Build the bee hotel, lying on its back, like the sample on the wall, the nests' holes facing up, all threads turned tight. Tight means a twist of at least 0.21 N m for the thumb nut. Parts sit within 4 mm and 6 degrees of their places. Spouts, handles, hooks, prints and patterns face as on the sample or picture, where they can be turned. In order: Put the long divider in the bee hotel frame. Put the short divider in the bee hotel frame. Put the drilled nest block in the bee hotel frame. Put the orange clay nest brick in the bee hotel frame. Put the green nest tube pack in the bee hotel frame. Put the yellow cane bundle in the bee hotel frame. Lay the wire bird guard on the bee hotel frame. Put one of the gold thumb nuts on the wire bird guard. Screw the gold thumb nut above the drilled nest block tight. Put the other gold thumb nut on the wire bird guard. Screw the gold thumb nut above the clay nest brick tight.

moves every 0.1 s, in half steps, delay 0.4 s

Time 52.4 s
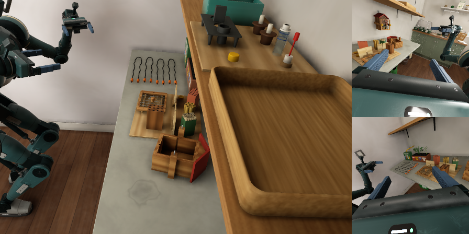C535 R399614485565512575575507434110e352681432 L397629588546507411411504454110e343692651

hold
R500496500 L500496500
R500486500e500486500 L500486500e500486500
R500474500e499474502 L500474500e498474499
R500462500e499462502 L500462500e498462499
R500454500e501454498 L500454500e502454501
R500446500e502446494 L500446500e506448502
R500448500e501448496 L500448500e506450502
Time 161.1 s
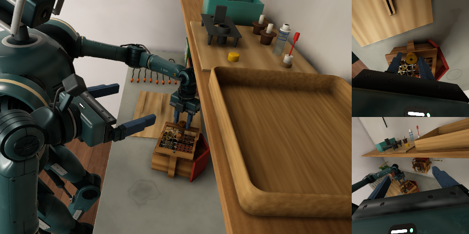C535 R488575369572512569569507427110e435642322 L525668469500600499589500455044e472622522

hold
hold
hold
L502500501
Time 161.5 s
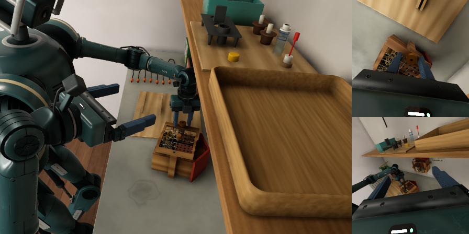C535 R488575369572512569569507428110e435642322 L525668469500600499597500523044e472625521

L504498501502500501460
L504498501502500501460
L501500498500500500460
L500500500500500500467
hold
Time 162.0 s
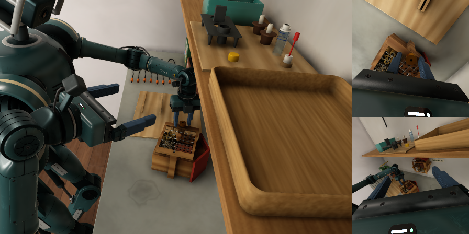C535 R487575370572512569569507428110e435642322 L525667469500600500597500524042e472624521

hold
hold
hold
L500502500500522500500
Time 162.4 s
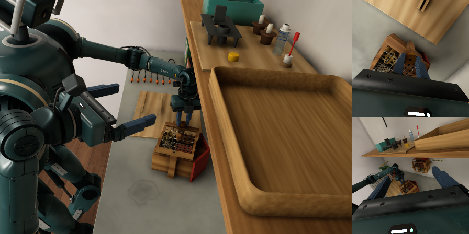C535 R488575369572512569569507428110e435642322 L525667469500600500597500524027e472624521

L500504500500558500500
L500506500500586500500
L500506500500594500500
L500506500501596498500
L500504500501596498500
L502504501500596500500
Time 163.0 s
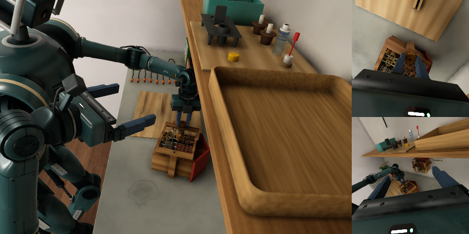C535 R487575369572512569569507428110e435642322 L525667469500600500600500505027e472623521

L502504501500596500500
L502506501501596498500
L502506501501596498500
L502504501501596498500
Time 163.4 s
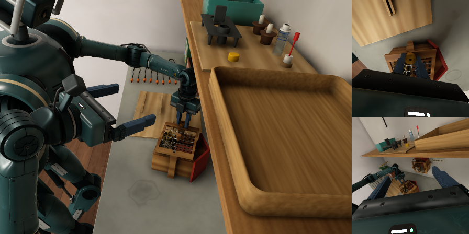C535 R487575370572512569569507428110e435642322 L525667469500600500574500433026e473621522

L502504501501596498500
L503504500503596500500
L503506500503596500500
L503506500501596498500
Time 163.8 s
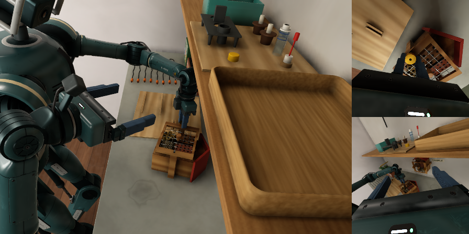C535 R487575369572512569569507428110e435642322 L525667469500600499513499401026e473619523

L501504498501596498500
L501504498501596498500
L501504498501596498500
L501504498501596498500
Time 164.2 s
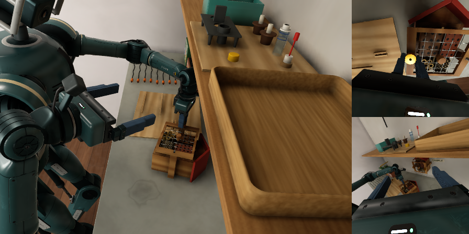C535 R487575370572512569569507428110e435642322 L525668469500600500446499416026e473617523

L501504498501596498500
L501504498501596498500
L501506498501596498500
L501506498501596498500
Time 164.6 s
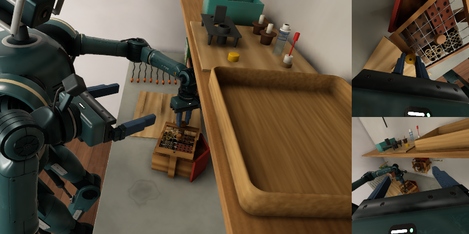C535 R487575370572512569569507428110e435642322 L525668470500600499404499471026e473615524

L501504498501596498500
L500504497501596498500
L498504499501596498500
L498504499501596498500
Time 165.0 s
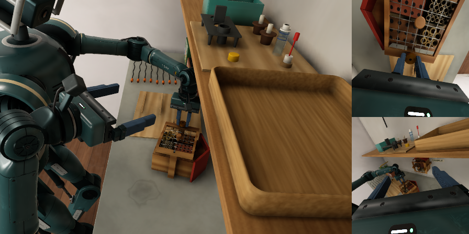C535 R487575370572512569569507428110e435642322 L525668470500600500405500531026e473614524

L498506499500596500500
L498506499502596501500
L500506500503596500500
L500504500502596501500
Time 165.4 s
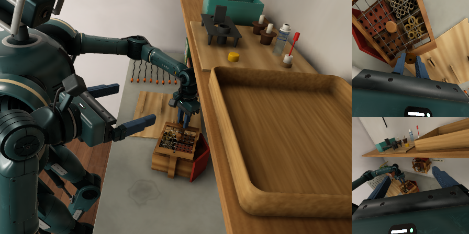C535 R488575370572512569569507427110e435642322 L525668469500600500448500585026e473613524

L500504500502568501500
L500504500501530498500
hold
hold
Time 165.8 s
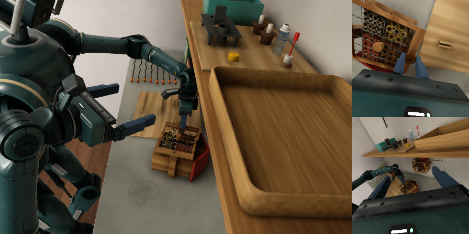C535 R487575369572512569569507428110e435642322 L525668469500600499515501599026e473612524

L500500500500500500510
L500500500500500500509
hold
hold
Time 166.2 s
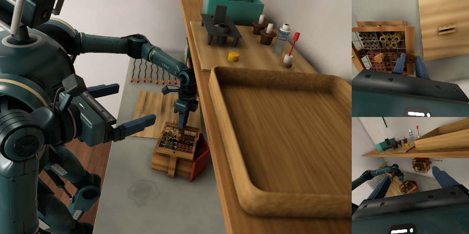C535 R487575369572512569569507428110e435642322 L525668469500600499544501590026e473612524

L500500500501486498500
L499502502500448500500
L499502502500412500500
L500500500500396500500
